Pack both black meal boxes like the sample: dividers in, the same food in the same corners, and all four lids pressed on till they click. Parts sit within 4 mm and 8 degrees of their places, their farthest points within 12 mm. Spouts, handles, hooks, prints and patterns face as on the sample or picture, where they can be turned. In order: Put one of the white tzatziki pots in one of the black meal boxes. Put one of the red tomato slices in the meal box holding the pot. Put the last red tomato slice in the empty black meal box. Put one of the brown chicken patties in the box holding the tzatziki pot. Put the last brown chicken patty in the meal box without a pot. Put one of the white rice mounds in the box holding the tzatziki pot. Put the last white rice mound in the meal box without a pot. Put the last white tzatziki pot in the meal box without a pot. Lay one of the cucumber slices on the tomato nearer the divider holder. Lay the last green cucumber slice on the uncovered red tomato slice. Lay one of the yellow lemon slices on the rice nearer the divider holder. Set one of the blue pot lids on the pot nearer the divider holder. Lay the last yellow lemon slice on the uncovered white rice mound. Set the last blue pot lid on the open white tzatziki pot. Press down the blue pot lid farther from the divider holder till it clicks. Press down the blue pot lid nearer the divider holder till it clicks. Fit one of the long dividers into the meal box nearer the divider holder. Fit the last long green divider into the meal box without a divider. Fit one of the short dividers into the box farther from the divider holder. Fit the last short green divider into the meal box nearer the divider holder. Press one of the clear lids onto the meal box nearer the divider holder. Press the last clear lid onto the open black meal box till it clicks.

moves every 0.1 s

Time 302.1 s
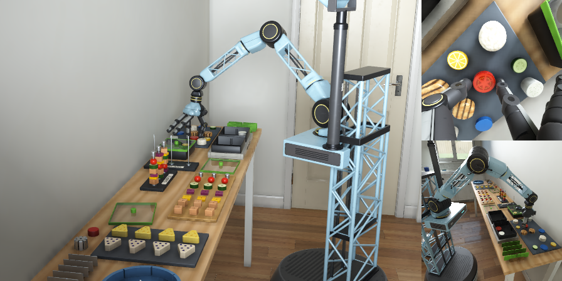C515 R478682963488599491419485444048t500447676i530626655m500519691r470626655e581548952

hold
Rt500507500
Rm500503500
Rt500504500
Rt500503500m500502500
hold
Rt500502500
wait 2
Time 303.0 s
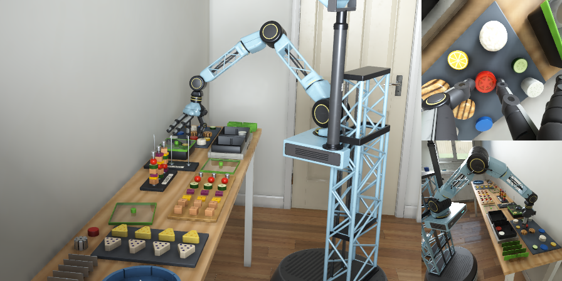C515 R478682963487599491419485443043t500452676i530626655m500519691r470626655e581548953

R500497500m500504501
R500493500t500501500
R500489500t500503500m500502500
R500488500t500506499m500502500
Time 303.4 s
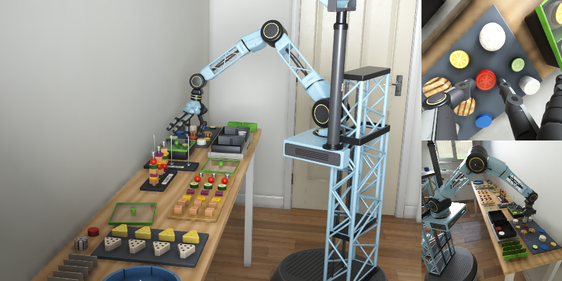C515 R478678963487599491419484443044t500454676i530626655m500522691r470626655e582547952

R500492500
hold
hold
hold
Rt500489501
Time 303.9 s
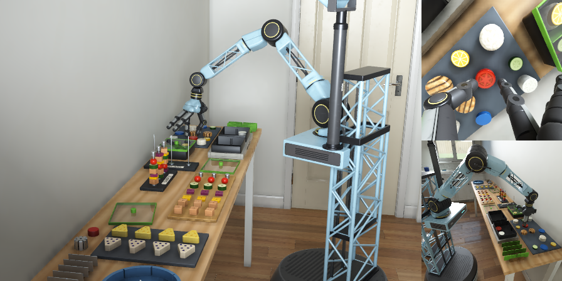C515 R478677963487599491419484443042t500458675i530626655m500523691r470626655e583546952

Rt500487501
hold
hold
Rt500497500
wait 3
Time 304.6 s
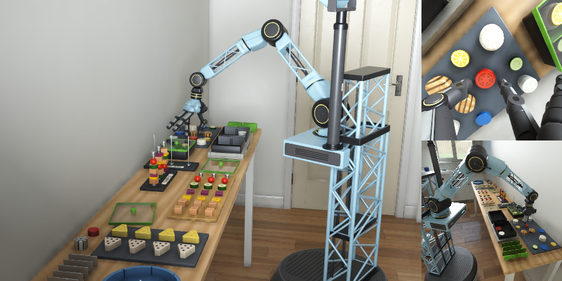C515 R478677963487599491419484443054t500446676i530626655m500523691r470626655e583546952

hold
R500488500
R501480500
R502488501
